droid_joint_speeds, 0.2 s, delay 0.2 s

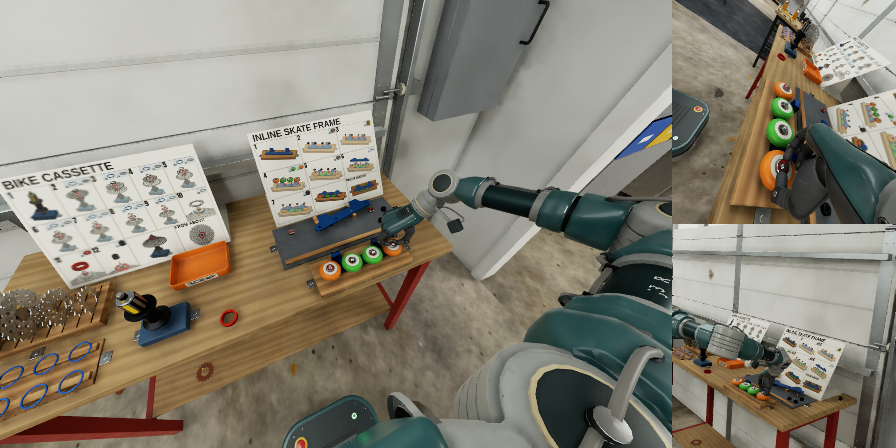R joints 83 84 -102 98 124 -56 -76, 428 -340 42, 0 1 -100, 29 96 0, 8, tips 18 30 107, 18 62 108, 7 45 64, -10 42 58, -22 41 52. Torso joints 705. Base. Head -23 48. Camera 125 -36 575, 62 -26 -74, -39 -92 0

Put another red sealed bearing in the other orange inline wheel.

[0.00, 0.00, 0.00, 0.00, 0.00, 0.00, 0.00, 0.89, 0.005, -0.011, 0.000, -0.001, 0.010, -0.005, 0.000, 0.000, 0.000, 0.000, 0.000, 0.000, 0.000, 0.000, 0.000, 0.000, 0.000, 0.000, 0.00, 0.00, 0.00]
